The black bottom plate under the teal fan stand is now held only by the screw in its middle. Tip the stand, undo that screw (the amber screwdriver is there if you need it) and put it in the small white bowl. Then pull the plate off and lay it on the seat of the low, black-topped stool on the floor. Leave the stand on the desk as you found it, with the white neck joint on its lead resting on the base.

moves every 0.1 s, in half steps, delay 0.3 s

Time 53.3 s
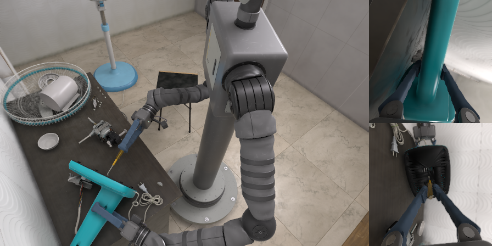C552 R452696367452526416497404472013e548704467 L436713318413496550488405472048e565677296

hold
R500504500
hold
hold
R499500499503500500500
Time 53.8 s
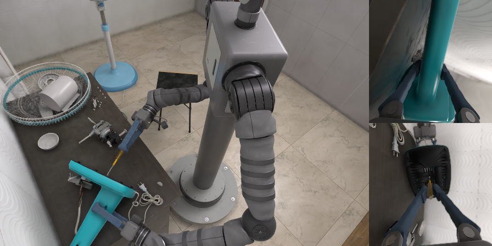C552 R452697367452525416497404472013e548704468 L436713318414496550488405472048e565677296

R498498494504498504500
R498498494513492521500
R497498497524484545500
R497500497535474573500
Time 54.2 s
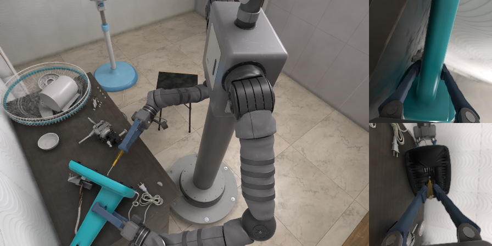C552 R452697367452525416497404472013e548704468 L436713318414496550488405472048e565677296

R499500499544468595500
R500500497550464605500
R500498497553462608500
R499498499553460608500
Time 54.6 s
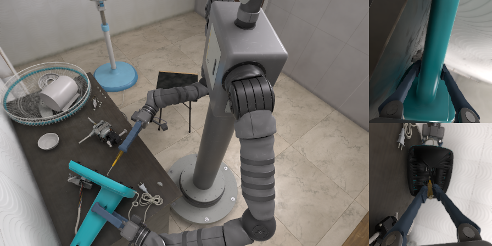C552 R451697366452525416522410461013e542705474 L436713317413496550488405472048e565677296

R499500499553460608500
R500500497552460609500
R501500499553462611500
R501500499554462609500
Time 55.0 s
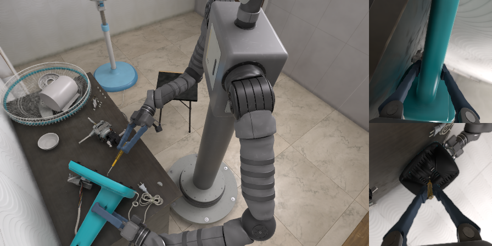C552 R451697366456522413572450451013e523702492 L436713317413496550488405472048e565677296

R500500497553462608500
R499500499553462608500
R499500499552460609500
R499500499552460609500
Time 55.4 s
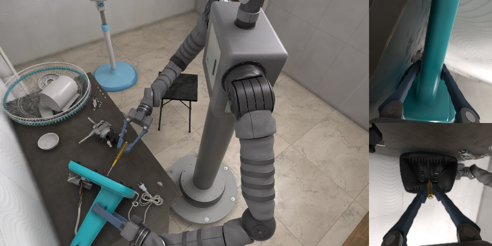C552 R452697366462523410590532471013e503693503 L436713317413496550488405472048e565677296

R499500499553462608500
R500500497552462609500
R500500497552462609500
R499500499552460609500
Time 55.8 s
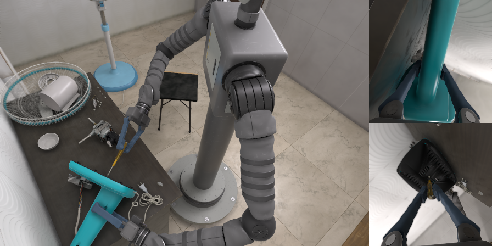C552 R451697366466528410558581503013e485679507 L436713317413496550488405472048e565677296

R500498497553462608500
R500498497553462608500
R500500497553462608500
R500500497553460608500
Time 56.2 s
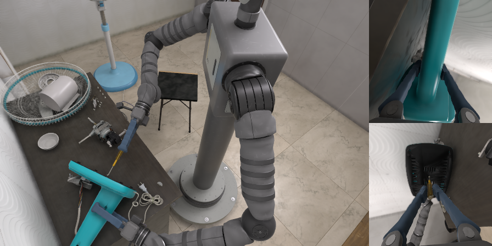C552 R451697366465535413483589542013e472665506 L436713317413496550489405472048e565677296

R500500497553460608500
R500498497553460608500e455410441
R500498497553460608500e461412433
R500498497553460608500e467412427
